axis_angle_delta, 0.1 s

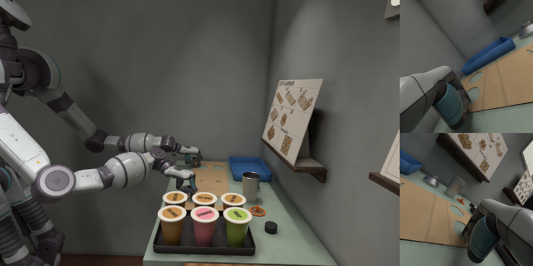R 792 -24 814, 32 -27 -91, 78 -46 42, 0, tips 30 54 100, 26 62 154, 8 54 93. L 840 396 815, 37 18 -91, -88 -24 -41, 0, tips 30 -55 100, 25 -63 155, 8 -55 93. Base. Camera 764 -991 1335, 6 97 -22, 100 -6 2

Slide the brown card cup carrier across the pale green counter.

right position: -0.2 -0.2 -0.3; rotation: -0.16 0.97 -0.15 0.8; thumb: 0.1 0.0 0.0; index: 0.1 -0.5 -0.2; middle: 0.0 0.0 0.0
left position: -0.2 0.2 -0.3; rotation: 0.19 0.96 0.18 0.7; thumb: 0.0 0.0 0.0; index: 0.0 0.5 -0.2; middle: 0.0 0.0 0.0
base: 0.0 0.0 0.0
